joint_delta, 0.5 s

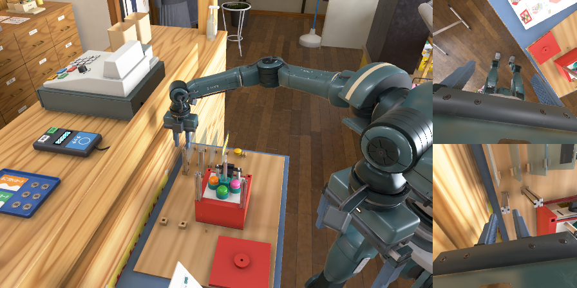R joints 65 73 -76 57 -90 79 -69, 427 -622 159, 0 1 -100, -79 61 0, 30. L joints 112 30 -82 99 -68 105 -106, 406 94 448, 0 0 -100, 0 -100 0, 110. Torso joints 492. Base. Camera 717 275 876, -34 -72 -61, -91 42 1

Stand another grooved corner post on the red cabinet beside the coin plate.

R476497491492513468492500 B500500500
